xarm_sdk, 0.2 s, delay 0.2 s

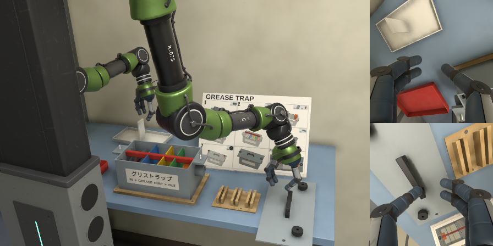R 403 -459 90, 3 13 -99, 21 97 13, 30, tips 0 -25 145, 12 23 146, -12 22 146. L 566 131 194, 14 21 -97, -48 -84 -25, 32, tips 0 25 145, 12 -24 146, -12 -24 147. Base. Camera -701 -666 831, 82 40 -42, 41 -91 -6
right.set_servo_cartesian([403.4, -459.5, 90.4, 172.4, 0.2, 167.5])
right.set_gripper_position(201)
right.move_thumb(0.0, -24.6, 145.1)
right.move_index(11.5, 22.6, 146.3)
right.move_middle(-11.5, 22.0, 146.5)
left.set_servo_cartesian([565.7, 131.3, 194.3, -165.3, -0.9, -30.1])
left.set_gripper_position(213)
left.move_thumb(0.0, 24.9, 145.4)
left.move_index(11.5, -24.0, 146.1)
left.move_middle(-11.5, -23.6, 146.5)
base.move(0.0, 0.0, 0.0)

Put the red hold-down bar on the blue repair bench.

right.set_servo_cartesian([464.0, -375.7, 128.3, 165.4, -2.5, 110.6])
right.set_gripper_position(203)
right.move_thumb(0.0, -23.8, 145.1)
right.move_index(11.5, 22.9, 146.3)
right.move_middle(-11.5, 22.3, 146.6)
left.set_servo_cartesian([572.1, 72.0, 193.6, -159.7, 0.1, -87.3])
left.set_gripper_position(212)
left.move_thumb(0.0, 24.9, 145.0)
left.move_index(11.5, -24.4, 146.2)
left.move_middle(-11.5, -23.8, 146.1)
base.move(-0.1, 0.0, 0.0)
